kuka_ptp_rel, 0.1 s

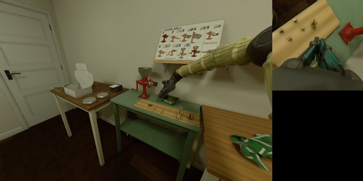R joints 140 14 14 77 10 -58 79, 897 -158 953, 11 47 -88, 98 8 17, 3. Torso joints 397. Camera 143 7 1285, 93 7 -36, 8 -100 0

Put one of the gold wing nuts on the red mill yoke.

PTP_REL {A1 -1.48, A2 2.89, A3 2.18, A4 -1.23, A5 2.44, A6 0.23, A7 -1.52}
GRIP(0.0)
